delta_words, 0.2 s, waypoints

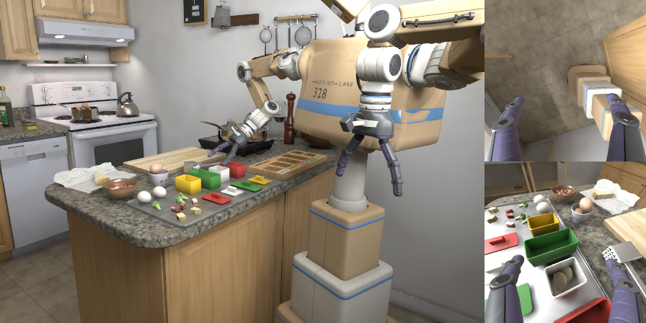R -94 370 1378, -70 62 -36, -45 0 89, 126, tips 0 -74 146, 0 74 146. L 268 236 724, 0 100 0, -54 0 84, 126, tips 0 75 146, 0 -74 147. Base. Camera 1376, 0 27 96, 100 -1 0

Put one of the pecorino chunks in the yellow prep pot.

R left 5 near 7 tipaway 0 close 9t500513500i500488500 L right 0 tipaway 0 B500500500
